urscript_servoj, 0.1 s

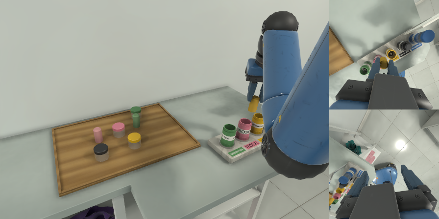R joints 0 38 77 0 -115 10, 637 -213 205, 0 0 -100, -17 -99 0, 94. L joints -8 11 112 0 -109 1, 524 153 168, 24 -3 -97, -12 -99 0, 25. Torso joints 764. Base. Camera -103 397 475, 86 6 -51, 8 -100 1
servoj([-0.0046, 0.6669, 1.3467, -0.0006, -2.0116, 0.1753]) # right
rq_move(0) # right
servoj([-0.1443, 0.1984, 1.9584, -0.0077, -1.9077, 0.0209]) # left
rq_move(188) # left
set_torso([0.764])
set_base([0.000, 0.000, 0.0000])

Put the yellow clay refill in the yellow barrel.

servoj([-0.0051, 0.6664, 1.3485, -0.0003, -2.0126, 0.1759]) # right
servoj([-0.2003, 0.2371, 1.8930, 0.0008, -1.8808, -0.0066]) # left
rq_move(193) # left
set_base([0.000, 0.000, 0.0001])
